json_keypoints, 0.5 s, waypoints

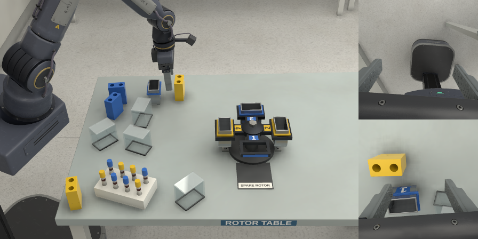R 405 -443 115, 2 -5 -100, -90 -44 1, 80. L 434 186 362, 0 0 -100, 0 -100 0, 110. Base. Camera -719 -1106 1015, 67 38 -64, 45 -89 -5
{"right": {"points": [403.2, -437.0, 235.3, 450.1, -420.9, 115.1, 359.9, -465.0, 115.9]}, "left": {"points": [434.3, 185.9, 482.2, 434.0, 121.1, 362.1, 434.0, 251.1, 362.3]}, "base": [0.0, 0.0, 0.000]}

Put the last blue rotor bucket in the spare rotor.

{"right": {"points": [415.2, -375.6, 220.0, 459.5, -353.7, 99.7, 369.6, -398.3, 100.3]}, "left": {"points": [434.3, 186.2, 482.1, 434.1, 121.3, 362.1, 434.1, 251.3, 362.2]}, "base": [0.1, -0.1, 0.000]}
